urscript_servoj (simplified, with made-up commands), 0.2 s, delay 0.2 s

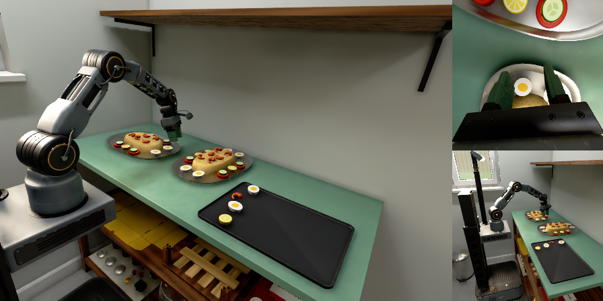R joints -10 37 84 -17 57 -95, 596 45 93, 11 -23 -97, -91 -41 0, 49. Torso joints 471. Base. Camera -201 -759 495, 78 50 -38, 57 -82 8
servoj([-0.1696, 0.6386, 1.4647, -0.2993, 0.9928, -1.6657])
rq_move(122)
set_torso([0.471])
set_base([0.000, 0.000, 0.0000])

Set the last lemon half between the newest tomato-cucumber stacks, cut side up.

servoj([0.0147, 0.4953, 1.7037, -0.3295, 0.9223, -1.5666])
set_base([0.000, 0.000, 0.0005])
